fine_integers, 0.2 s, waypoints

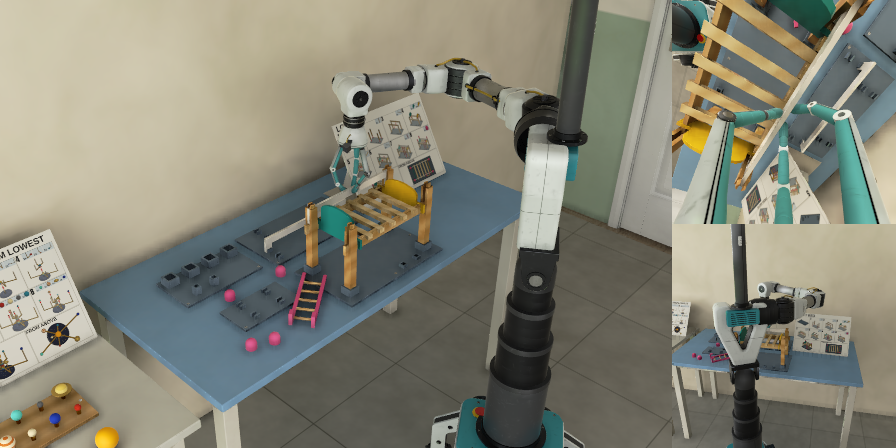R 534 -261 207, 2 0 -100, 87 -50 2, 16, tips 0 -8 198, 16 8 200, -16 8 199. Base. Camera 93 1671 1296, 21 -83 -52, -97 -24 0
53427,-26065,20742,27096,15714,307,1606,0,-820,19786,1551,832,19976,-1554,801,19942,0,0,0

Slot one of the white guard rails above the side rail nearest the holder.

53394,-26098,20241,27094,15711,317,111,0,-38,19569,1504,245,19875,-1358,86,19783,1,-6,-1
